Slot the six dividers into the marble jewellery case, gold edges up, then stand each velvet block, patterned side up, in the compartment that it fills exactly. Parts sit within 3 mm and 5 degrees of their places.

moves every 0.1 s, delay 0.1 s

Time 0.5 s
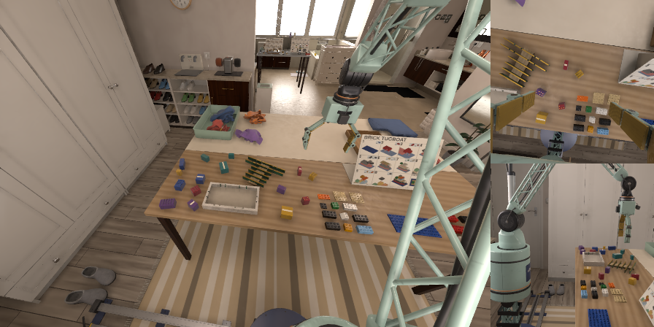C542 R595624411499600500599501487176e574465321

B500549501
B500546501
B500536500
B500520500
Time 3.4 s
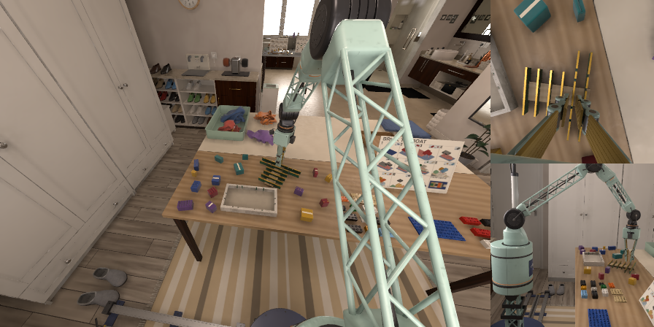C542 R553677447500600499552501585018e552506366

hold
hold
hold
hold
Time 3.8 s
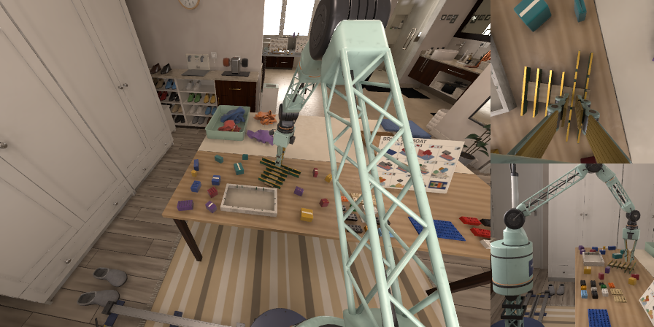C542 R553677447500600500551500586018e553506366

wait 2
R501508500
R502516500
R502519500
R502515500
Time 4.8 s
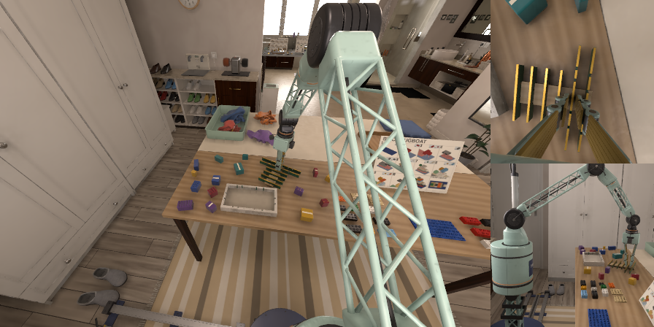C542 R553685447500600500551500586018e553511370

hold
hold
R500500500500500500482
hold
hold
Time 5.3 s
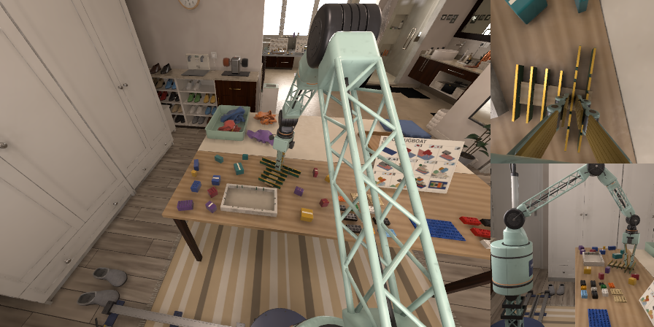C542 R553685447500600500551500586014e553511370

hold
hold
hold
R500499500
R500493500
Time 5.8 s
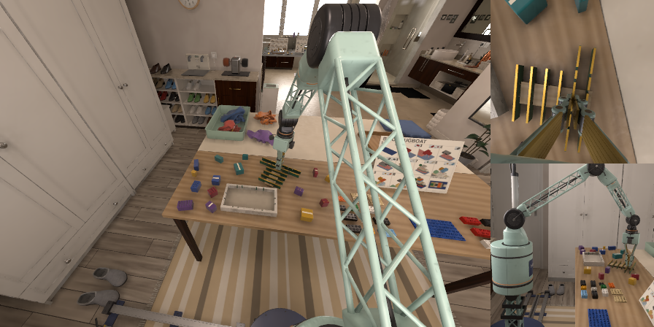C542 R553685447500600500551500586004e553511370

R500486499
R500478499
R499474499
R493474492499498500500
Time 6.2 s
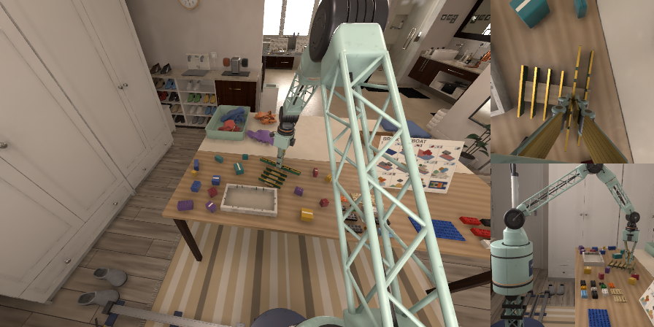C542 R553677446500600500551500586004e553506366

R485478482499495500500
R475488469500493500500
R468497461499492500500
R464502457499491500500
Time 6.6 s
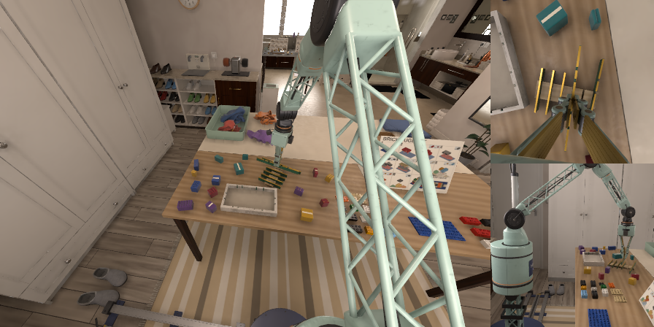C542 R544672435500600502543499590004e547496358

R464502457498491500500
R464501456498492501500
R464501456498492501500
R464501456498492501500
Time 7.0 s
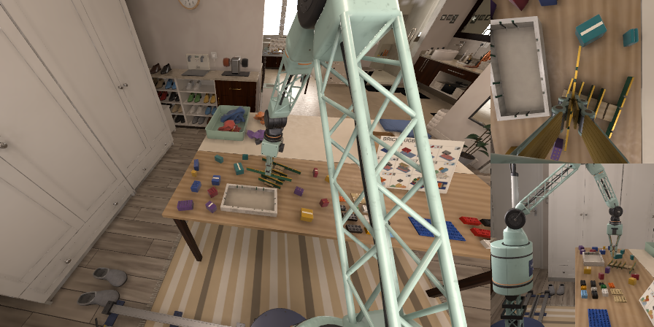C542 R529672417501600502532498595004e537489351

R463501457498491501500
R463502457498491501500
R465501458498492501500
R470501463498493501500
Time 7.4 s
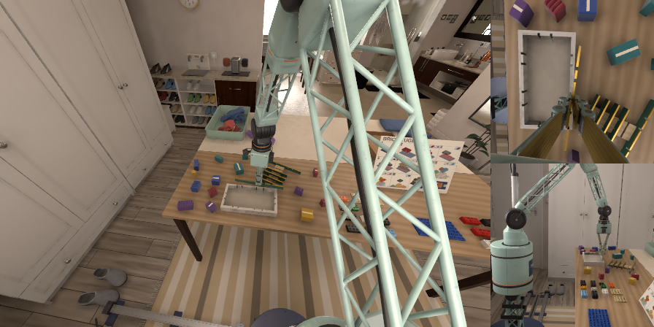C542 R514673399501600502520498598004e526484344

R476502471498494501500
R483504479498496501500
R488505487498497501500
R494505493
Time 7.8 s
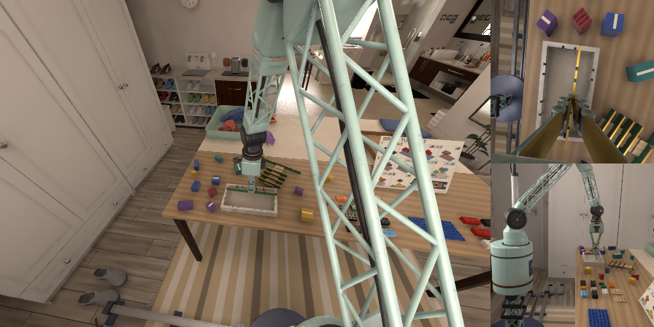C542 R506674389501600501513499599004e520483341

R498504498
R500502500
hold
hold
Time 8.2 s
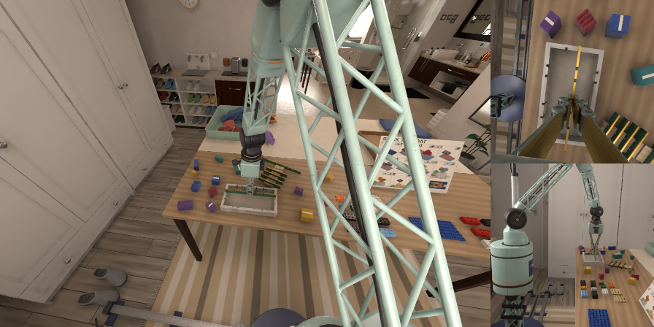C542 R505675389500600500513500599004e520483341

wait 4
R500501500
R499503500
R499505500
R499505500
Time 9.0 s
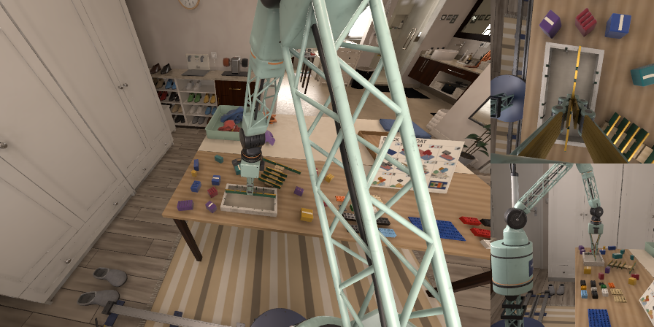C542 R505676389500600500513500599004e519484342

R500504500
R500503500
R501503500
R503502500
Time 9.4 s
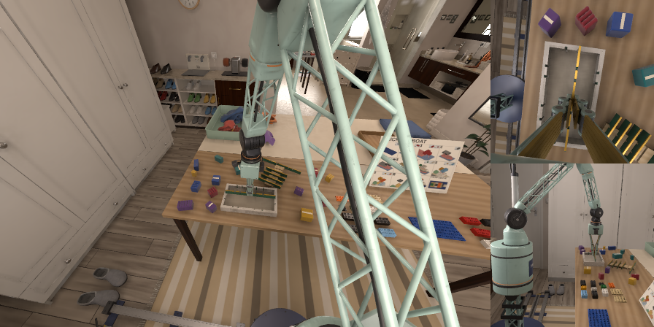C542 R505678389500600500513500599004e519485343

R504502500
R502503500
R500504499
R500506500
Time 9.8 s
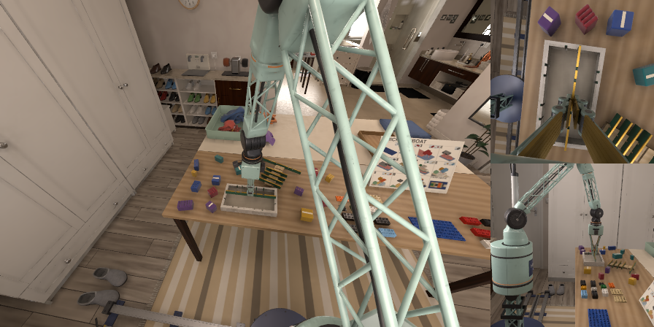C542 R506679389500600500513500599004e519486344

R500506500
R499506500
R499506500
R500506500
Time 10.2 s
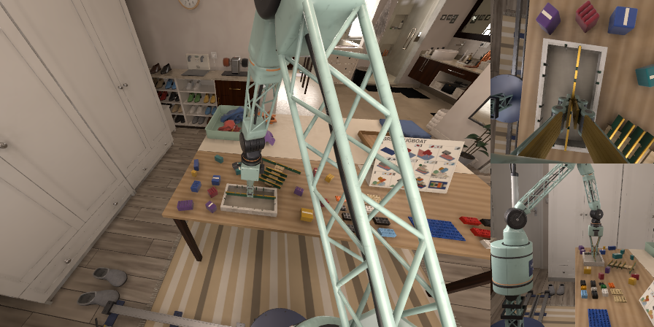C542 R505681389500600500513500599004e519488345

R500505500
R500505500
R500505500
hold
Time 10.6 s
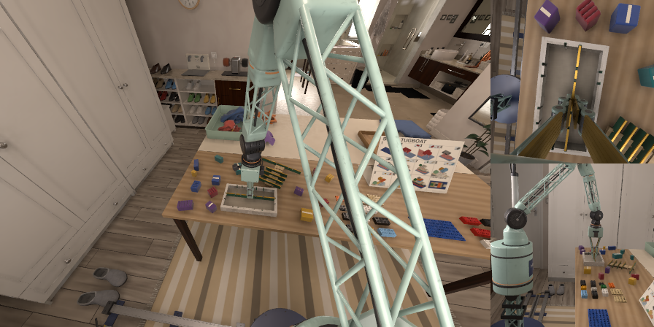C542 R505683388500600500513500599004e518489347

R500500500
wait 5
R500500500500500500512
hold
hold
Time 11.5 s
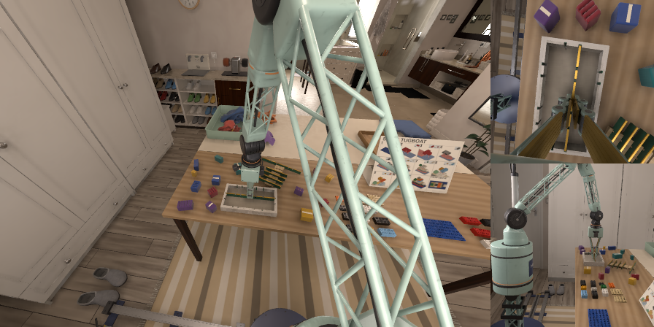C542 R505683389500600500513500599007e518489347

hold
R501499500
R501491500
R502481503
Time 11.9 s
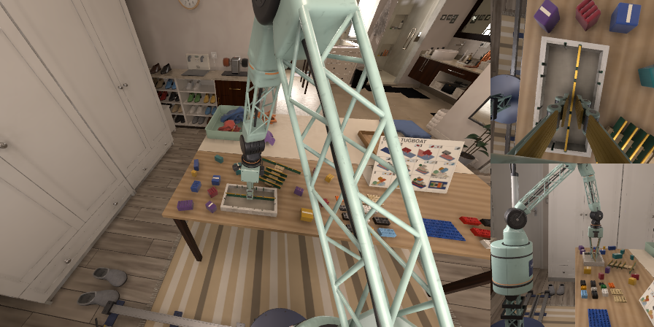C542 R506683388500600500513500599018e519488346

R513478516500503500500
R526484532500506500500
R534493543499508500500
R536499546499508500500
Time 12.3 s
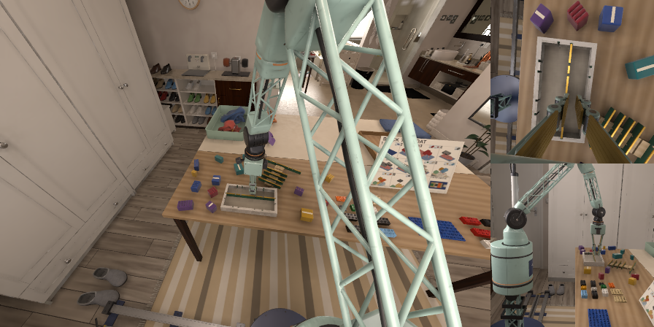C542 R513675397500600500518500598018e527486346

R537502546500508500500
R537502546501508499500
R536501546502508499500
R536502547502508499500
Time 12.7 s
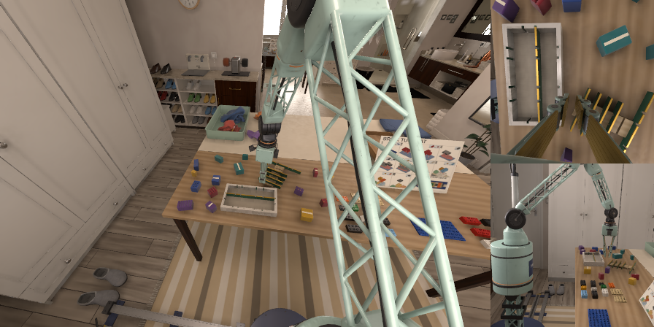C542 R527675416499600498529502596018e538493355

R538502546502508499500
R537502546502508499500
R536502546502509499500
R536502546502508498500
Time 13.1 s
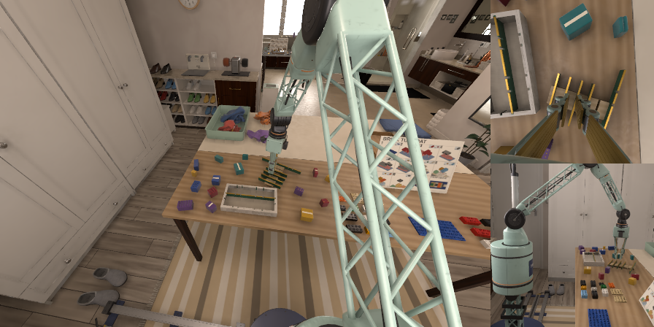C542 R543676435499600498540502591018e548502363

R532502540502507498500
R525501532502506499500
R519502523502504499500
R513502516502503499500
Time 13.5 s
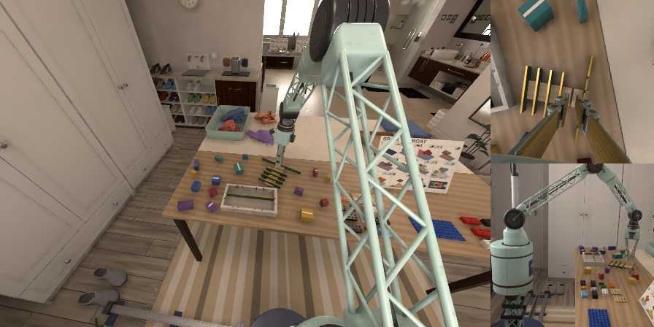C542 R555676451499600498549502587018e555510369

R507503509
R503503505502501499500
hold
hold
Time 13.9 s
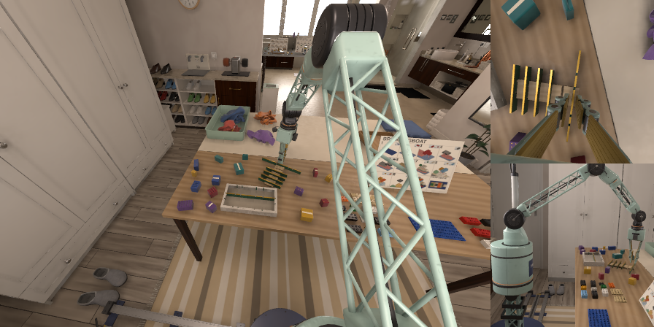C542 R557678454499600499551501586018e556511370

hold
R500500500
hold
hold
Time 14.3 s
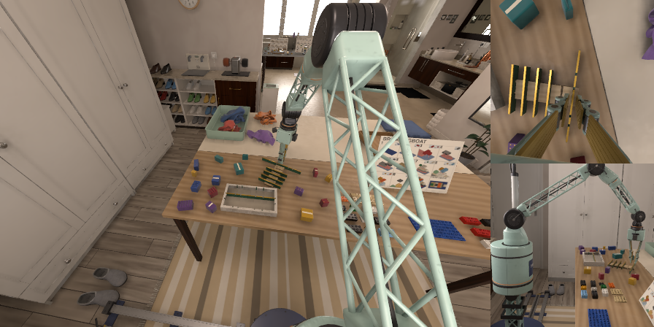C542 R557678454500600500551500586018e556511370

hold
R501508500
R502515500
R502519500
R501515500
R500510500
